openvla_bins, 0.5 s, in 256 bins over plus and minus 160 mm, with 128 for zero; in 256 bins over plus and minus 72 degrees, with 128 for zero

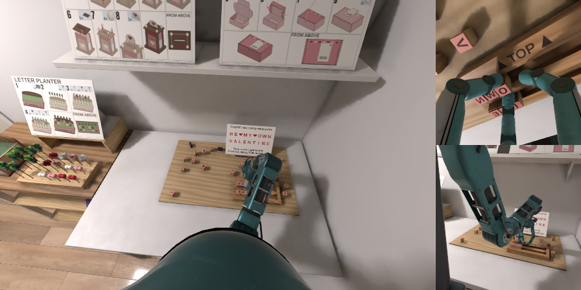R 153 189 796, -2 72 69, 40 64 -66, 25, tips 0 -18 152, 22 13 152, -17 10 153. Base. Camera 785, 0 -64 -76

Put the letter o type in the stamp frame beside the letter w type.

128 128 128 128 128 128 52 128 120 128 128 128 128 121 132 130 128 128 128
